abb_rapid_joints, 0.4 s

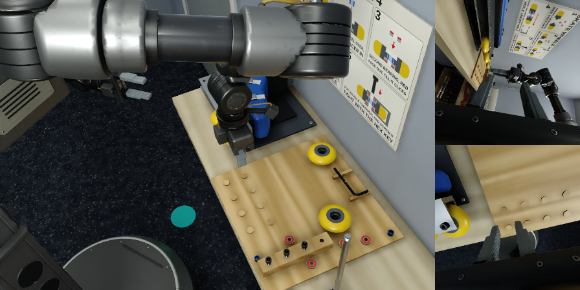R joints 74 59 -118 119 -55 -27 4, 336 -376 842, 0 0 -100, -64 -77 0, 27. L joints 16 21 -50 84 -34 24 105, 409 -39 882, 13 -99 0, 0 0 100, 46. Torso joints 840. Camera -185 -747 1605, 52 43 -74, 51 -85 -13
T_ROB_R: MoveAbsJ [74.2,58.8,-118.3,119.3,-55.4,-26.7,4.1], vmax, fine, tool0;
T_ROB_R: g_MoveTo 26.6;
T_ROB_L: MoveAbsJ [16.3,21.5,-49.8,83.6,-33.9,24.4,104.9], vmax, fine, tool0;
T_ROB_L: g_MoveTo 45.8;
Set_torso [839.9];

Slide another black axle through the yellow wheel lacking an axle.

T_ROB_R: MoveAbsJ [72.3,76.5,-119.7,117.4,-47.9,-23.5,-16.5], vmax, fine, tool0;
T_ROB_L: MoveAbsJ [16.3,21.4,-49.8,83.5,-33.9,24.4,104.8], vmax, fine, tool0;
